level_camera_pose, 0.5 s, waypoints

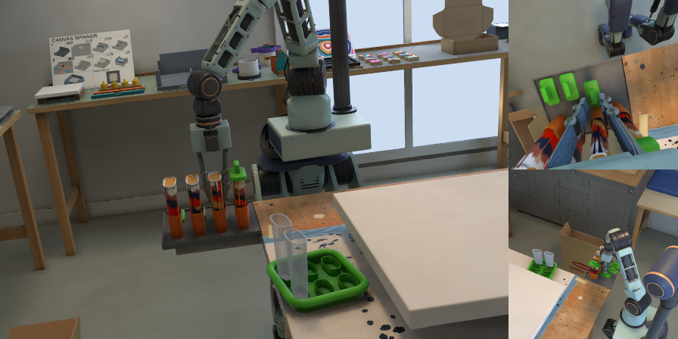R -150 564 1457, -1 100 1, 99 0 14, 26. Base. Camera 632, -3 33 94, 100 10 0
R463641614499600501599500514026 B500500500

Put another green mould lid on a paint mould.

R463645614500600500599500514026
